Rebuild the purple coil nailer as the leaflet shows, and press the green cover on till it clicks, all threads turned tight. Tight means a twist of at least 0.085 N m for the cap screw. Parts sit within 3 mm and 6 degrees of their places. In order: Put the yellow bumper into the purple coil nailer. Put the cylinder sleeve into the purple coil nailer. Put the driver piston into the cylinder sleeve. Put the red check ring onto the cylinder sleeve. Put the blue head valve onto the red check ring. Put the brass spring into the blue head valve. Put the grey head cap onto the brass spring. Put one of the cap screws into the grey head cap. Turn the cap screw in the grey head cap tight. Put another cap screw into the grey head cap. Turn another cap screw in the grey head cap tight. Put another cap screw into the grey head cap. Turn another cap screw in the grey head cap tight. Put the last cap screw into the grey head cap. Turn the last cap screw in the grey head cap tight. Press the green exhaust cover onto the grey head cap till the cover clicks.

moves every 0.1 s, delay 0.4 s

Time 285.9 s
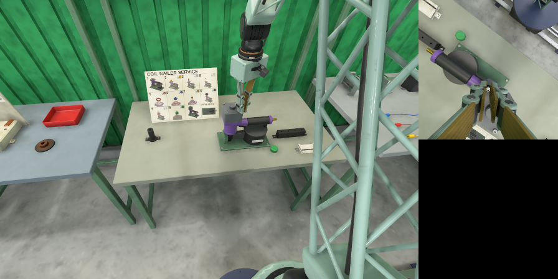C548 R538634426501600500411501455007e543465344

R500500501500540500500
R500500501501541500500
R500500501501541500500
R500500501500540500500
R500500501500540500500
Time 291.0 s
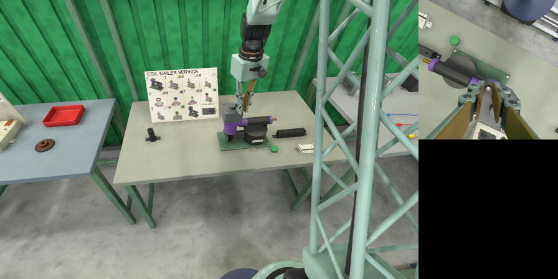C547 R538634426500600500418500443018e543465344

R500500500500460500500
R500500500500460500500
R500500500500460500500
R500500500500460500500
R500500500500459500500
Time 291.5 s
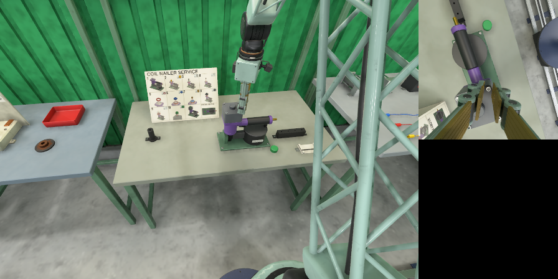C548 R538634426500600500481500402018e543465344

R500500500500459500500
R500500500500460500500
R500500500500460500500
R500500500500469500500
R500500500500485500500
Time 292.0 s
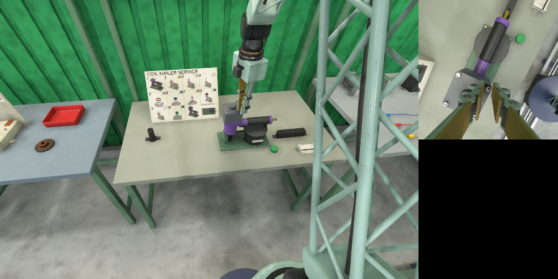C548 R538634426500600500555500417018e543465344

hold
hold
R500500500500501500482
hold
hold
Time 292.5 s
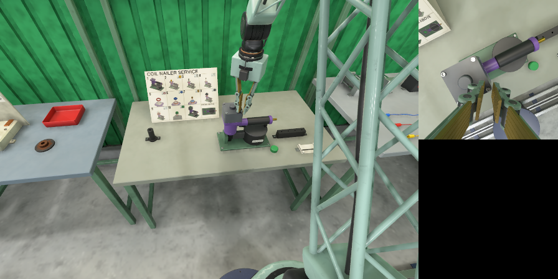C548 R538634426500600500589500455018e543465344

hold
hold
hold
R500500500500509500500
R500500500500525500500
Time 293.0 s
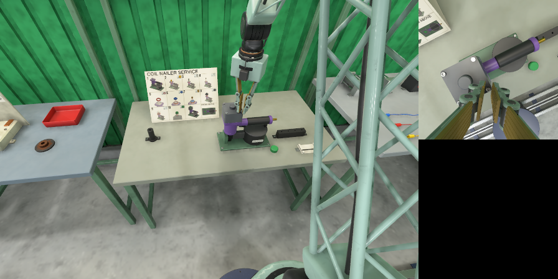C548 R538635426500600500589500454008e543465344

R500500500500537500500
R500500500500541500500
R500500500500540500500
R499500500500540500500
R499500500500540500500
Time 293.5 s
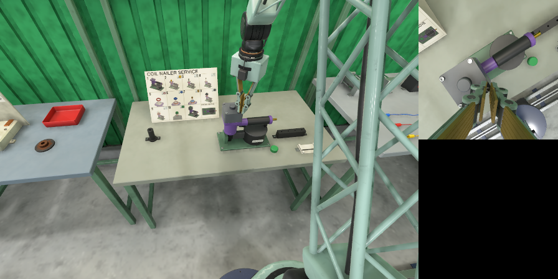C548 R538635426500600500580500440007e543465344

R499500501500541500500
R500500501500541500500
R500500501500540500500
R499500501501540500500
R499500501500541500500
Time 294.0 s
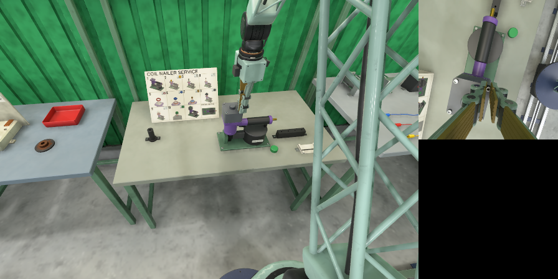C548 R538635426500600500515500401007e543465344

R499500501500541500500
R500500501500541500500
R500500501501540500500
R500500501501540500500
R500500501501541500500
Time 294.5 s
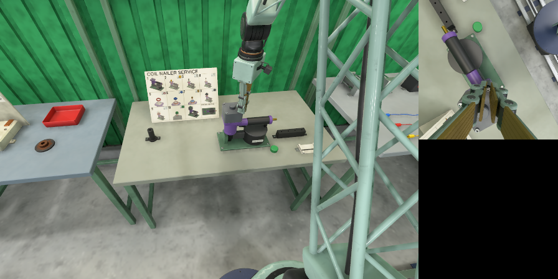C547 R538635426500600500441500419007e543465344

R500500501500541500500
R500500501500540500500
R500500501501540500500
R500500501501541500500
R500500501500540500500
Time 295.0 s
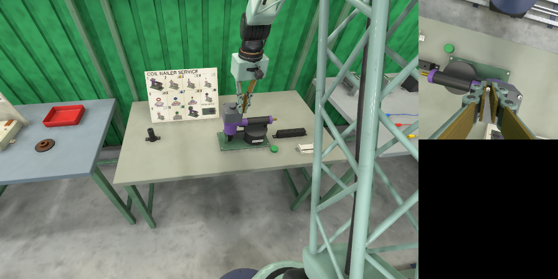C548 R538635426501600500401501484007e543465344

R500500501500540500500
R500500501501540500500
R500500501501540500500
R501500501500540500500
R501500501500541500500
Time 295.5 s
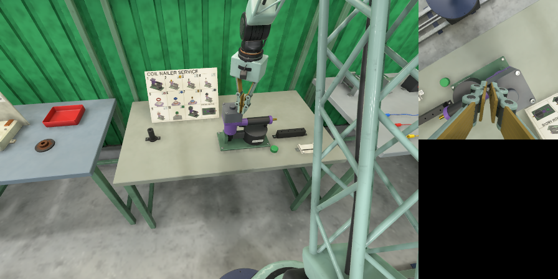C548 R538635426501600499423501563007e543466344

R501500501501541500500
R500500501501540500500
R500500501501540500500
R501500501501540500500
R501500501501541500500
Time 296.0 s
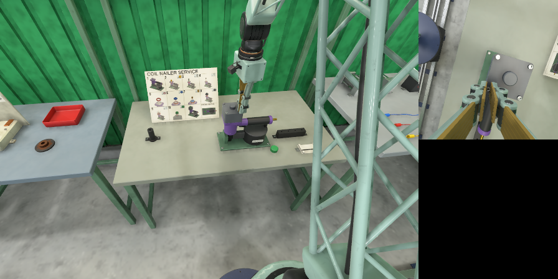C548 R538635426500600499481501598007e543466344

R501500501500541500500
R500500500500540500500
R500500500500528500500
hold
R500500500500502500500
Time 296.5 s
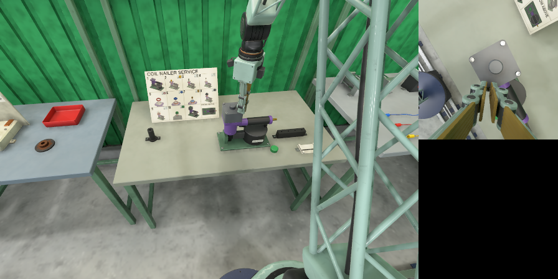C548 R538635426500600500562500579007e543466344

hold
hold
R500500500500500500510
hold
hold
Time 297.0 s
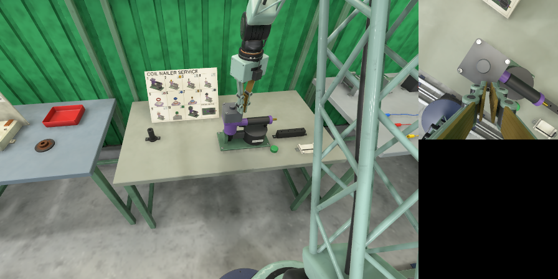C548 R538635426500600500584500554007e543466344

hold
R500500500500499500500
R500500500500488500500
R500500500500471500500
R500500500500461500500
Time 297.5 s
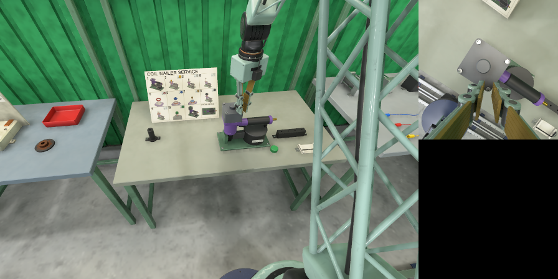C548 R538635426500600500584500554018e543466344

R500500500500459500500
R500500500500460500500
R500500500500460500500
R500500500500460500500
R500500500500460500500
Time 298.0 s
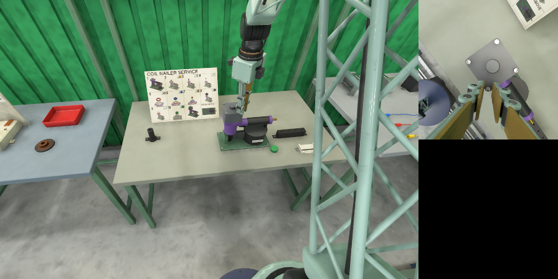C548 R538635426500600500545500589018e543466344

R500500500500459500500
R501500500500459500500
R501500501500459500500
R500499501500460500500
R499500500500460500500
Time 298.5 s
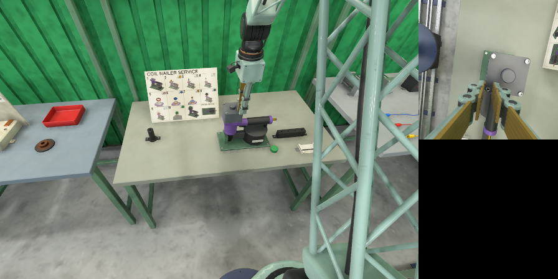C548 R538635426500600500471500596018e543465344

R500500499500460500500
R500500500500459500500
R500500500500459500500
R500500500500460499500
R500500500500460499500
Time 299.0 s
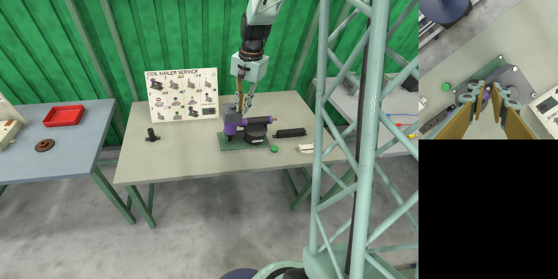C547 R538635426500600500416500554018e543465344

R500500500500460500500
R500500500500460500500
R500500500500460500500
R500500500499459500500
R501500500499459500500
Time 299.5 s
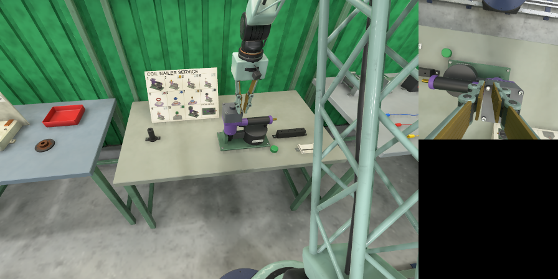C548 R538635426500600500402501480018e543465344

R500500500500460500500
R500500500500460500500
R500500500500460500500
R500500500500459500500
R500499500500459500500
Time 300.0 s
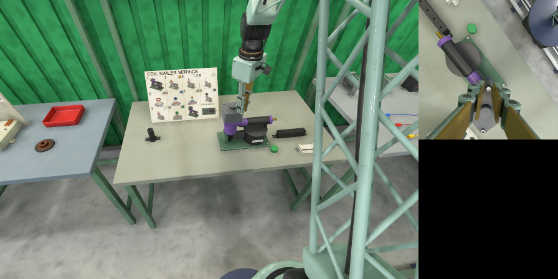C548 R538635426500600500450500413018e543466344

R500500500500460500500
R500501500500460500500
R500500500500459500500
R500500500500460500500
R500500500500460500500
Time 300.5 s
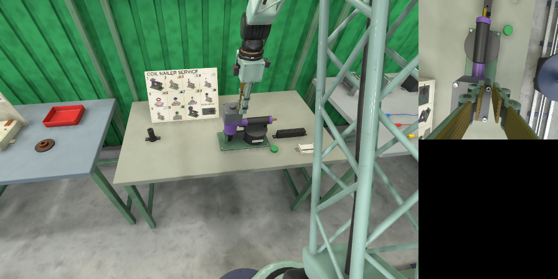C548 R538635426500600500525500403018e543465344

R500500500500462500500
R500500500500475500500
R500500500500491500500
hold
R500500500500500500482
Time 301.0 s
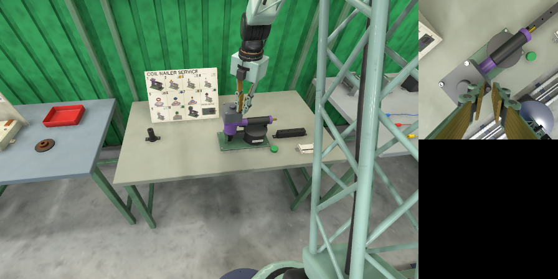C548 R538635426500600500585500448018e543465344

hold
hold
hold
hold
hold
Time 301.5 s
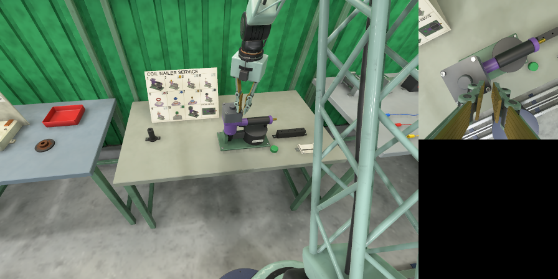C548 R538635426500600500589500455017e543465344

R500500500500502500500
R500500500500516500500
R500500500500531500500
R500500500500538500500
R500500500500540500500
R500500500500540500500
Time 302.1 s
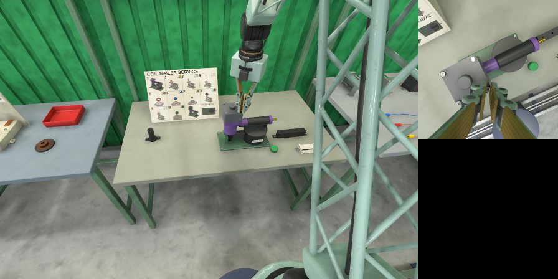C548 R538635426500600500587500451007e543465344

R500500501500540500500
R500500501500540500500
R500500501501539500500
R499500501501539500500
R499500501500539500500
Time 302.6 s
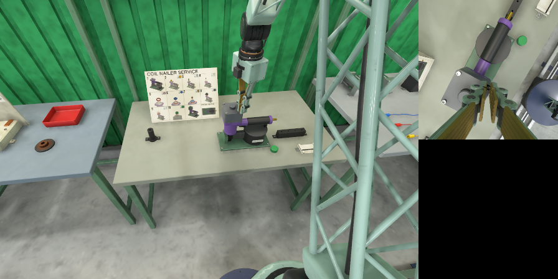C548 R538635426500600500532500405007e543466344

R500500501500540500500
R500500501501540500500
R500500501501540500500
R500500501500540500500
R500500501500540500500
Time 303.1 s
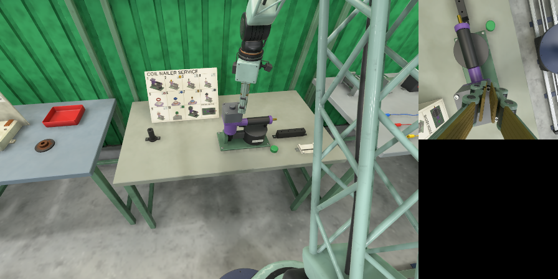C548 R538635426500600500466500406007e543466344

R500500501501539500500
R500500501501539500500
R500500501500539500500
R500500501500539500500
R500500501501540500500
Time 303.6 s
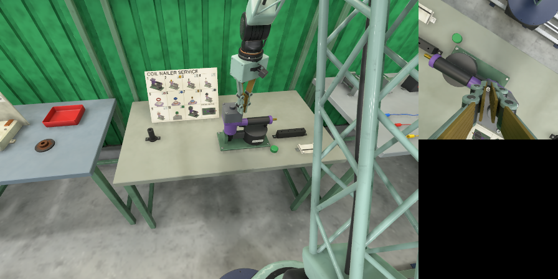C548 R538635426501600500410500456007e543466344

R500500501501540500500
R500500501501540500500
R500500501500539500500
R500500501500539500500
R500500501501540500500
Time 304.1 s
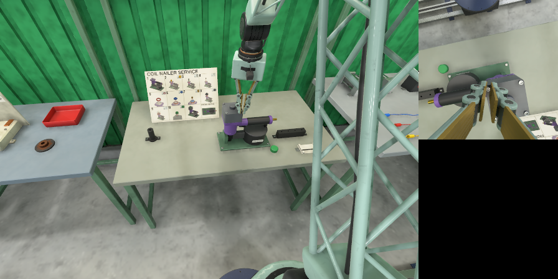C547 R538635426501600500407501537007e543466344

R500500501501540500500
R500500501501540500500
R501500501500535500500
R501500501501527500500
R500500501501520500500
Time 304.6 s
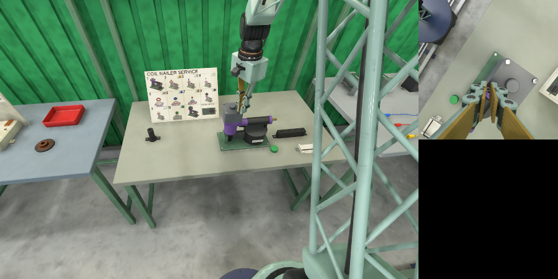C548 R538635426501600500451501587007e543466344

R500500501501518500500
R500500501500518500500
R500500501500519500500
R500500501500519500500
R500500501501518500500
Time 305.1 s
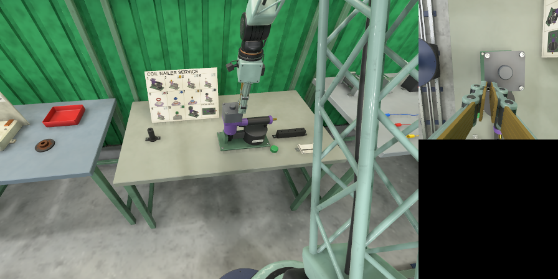C547 R538635426500600500507500600008e543466344

R500500501501515500500
hold
hold
hold
R500500501500500500516
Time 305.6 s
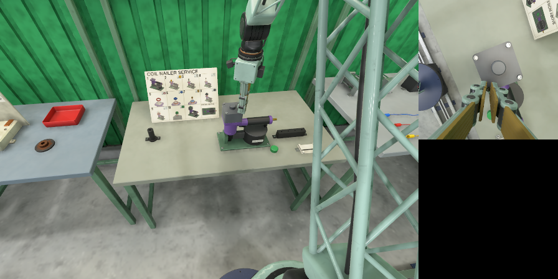C548 R538635426501600500543500590008e543466344

hold
hold
hold
hold
hold
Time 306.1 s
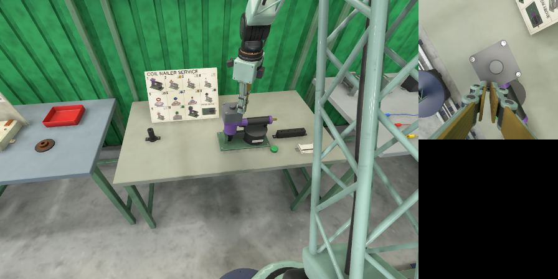C548 R538635426501600500547500588008e543466344

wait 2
R502490499501498500500
R505483498502494500500
R513491496505484499500
R520509496508474497500
R525520493510469496500
R526522492511467494500
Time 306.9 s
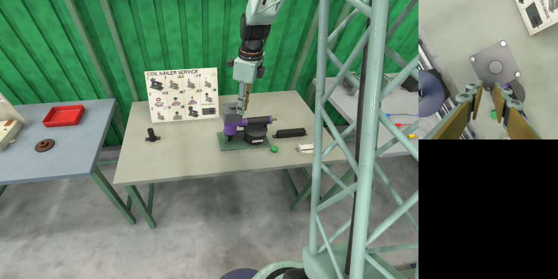C548 R538632426501600501545499589025e544463341

R528525493511467493500
R526525493510469492500
R519518494507477494500
R510510496504487496500
R507506498502492496500
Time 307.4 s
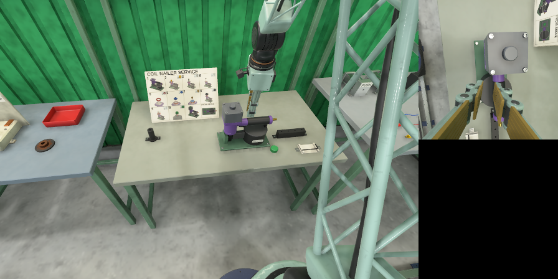C548 R550639423502598518494482598025e550461338

R507506499502492497500
R508507499502492497500
R508506498503493497500
R506505498503492498500
R508506498502491498500
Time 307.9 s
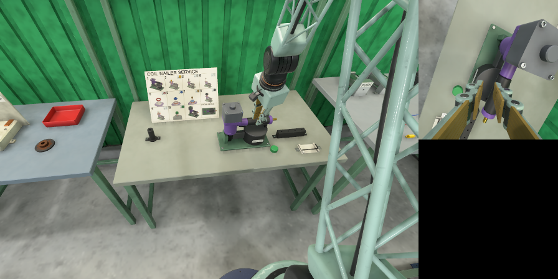C547 R558646421503596529460474588025e554462340

R516513497504484494500
R524522495508475490500
R531528492510469486500
R534530491512466484500
R534530491512468483500
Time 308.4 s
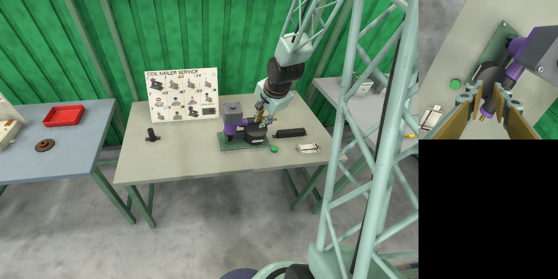C547 R561650420502594534447472580025e556463341

R531529491511471483540
R528528492510475484500
R526528493509479485500
R518526495507485489500
R509523497504492494500
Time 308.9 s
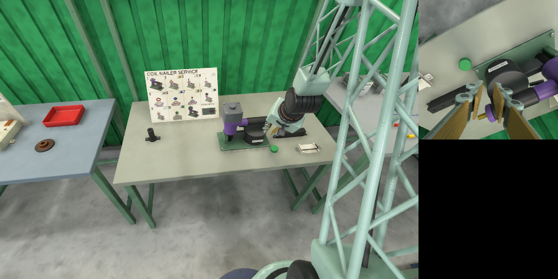C548 R576663417501586551409480535025e571474353

R503516499501498497500
hold
hold
hold
R500511504500500500500
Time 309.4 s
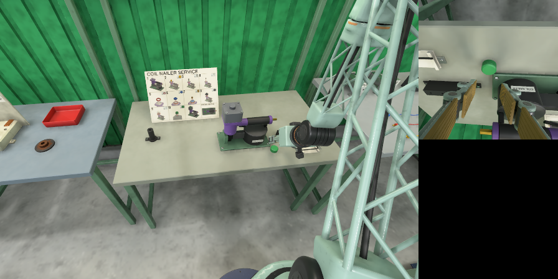C548 R587678413499578563400499500065e590495368

R501521507
R501523508
R500517504
R500514502
R500514501
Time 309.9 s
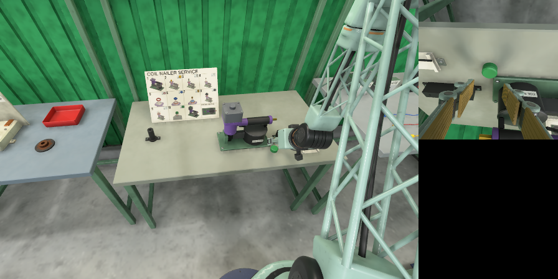C547 R588682414500578562400500500064e591500372

R500507500
hold
R500500500
R500500500500500500464
hold
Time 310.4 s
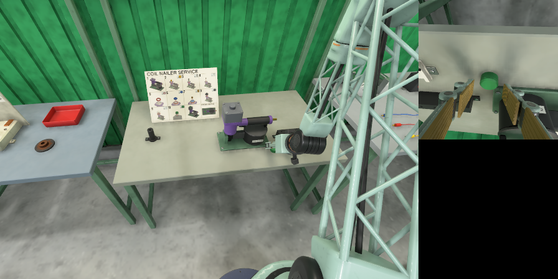C548 R588691416500578563400500500065e592508378

hold
hold
hold
hold
hold
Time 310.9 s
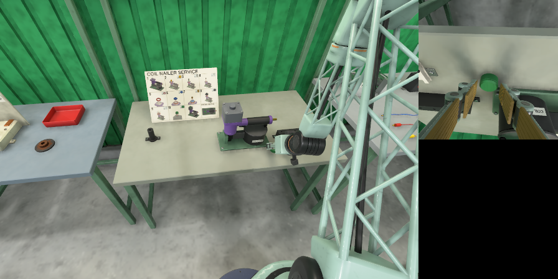C548 R588691416500578563400500500039e592508378

hold
R499489501
R497475501
R492461502
R488453504499499500500
R485449504
R484447504500499500500
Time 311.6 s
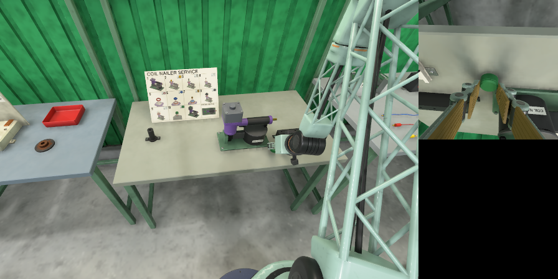C548 R587688416500578563400500500038e591503374

R482448505
R482448506500498500500
R479451506
R475453507501498501500
R469456509501498501500
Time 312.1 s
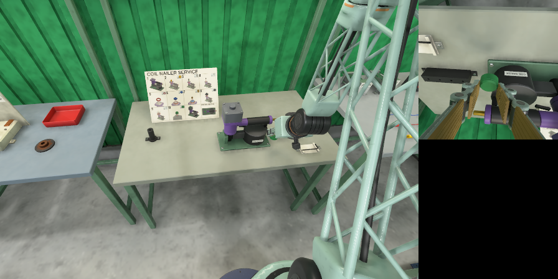C548 R580662418500578562400501499038e576475353

R465461511501498500500
R460467513500497500500
R455474513500497501500
R452482514501496501500
R449488515501496501500
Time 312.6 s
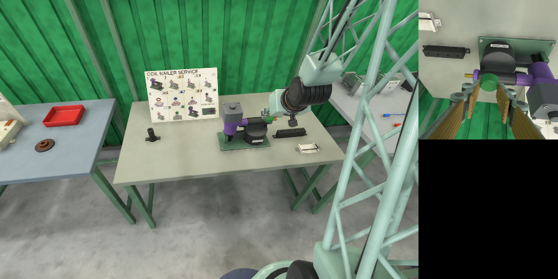C547 R566636422498578562400501497038e560457331

R450493515501496501500
R453496514
R466502510501497501500
R480508506
R492507504
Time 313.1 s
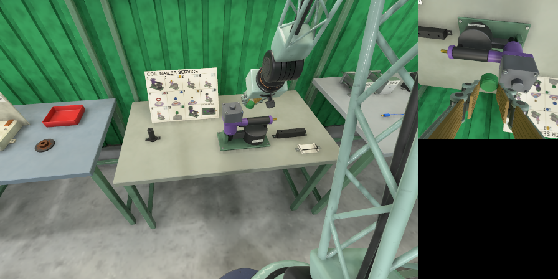C548 R541625430496579562400501492038e545453324

hold
hold
hold
hold
R501502499
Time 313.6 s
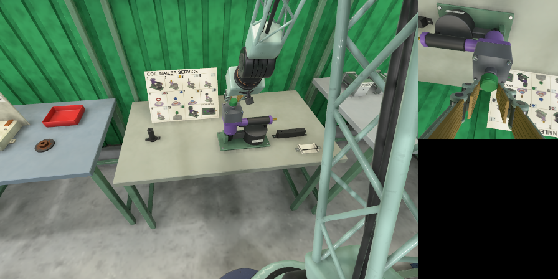C548 R528626434494578562401501489038e540455328

R501504499
R500505500
R500505500
R500506500
R500506499
